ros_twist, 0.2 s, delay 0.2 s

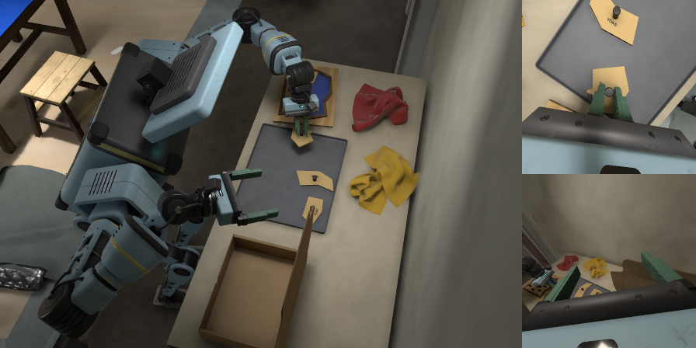R 456 -272 1209, 89 41 -21, 42 -90 4, 110. L 518 197 879, 8 -32 -94, -96 -27 1, 15. Base. Camera 559 -896 2180, -10 57 -82, 99 12 -3

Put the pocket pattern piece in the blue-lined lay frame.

right_twist: {linear: {x: 0.000, y: 0.000, z: 0.000}, angular: {x: 0.00, y: 0.00, z: 0.00}}
right_gripper: {position: 0.110}
left_twist: {linear: {x: 0.007, y: 0.116, z: 0.011}, angular: {x: 0.01, y: -0.01, z: 1.29}}
left_gripper: {position: 0.014}
cmd_vel: {linear: {x: 0.000, y: 0.000}, angular: {z: 0.00}}
